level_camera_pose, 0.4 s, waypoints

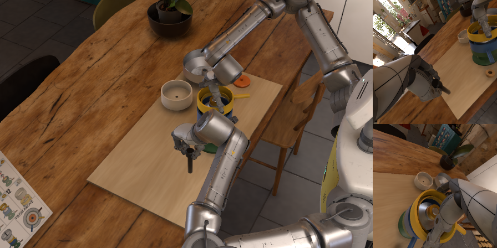R 80 1156 1229, 2 100 -3, -26 3 96, 104, tips 7 -28 125, 25 114 133, 6 118 132, -11 114 131. L -2 1092 923, 0 100 0, 71 0 -70, 20, tips 15 -31 134, 26 -67 136, 7 -66 135, -11 -47 60. Base. Camera 1396, -1 72 69, 100 1 0
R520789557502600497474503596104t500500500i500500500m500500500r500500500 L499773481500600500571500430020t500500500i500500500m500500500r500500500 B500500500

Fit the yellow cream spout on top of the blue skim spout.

R520793557502600495474505596104t494517506i499486504m501494501r501490502 L499773481500600500571500430005t495479494i498510497m499510496r500501500
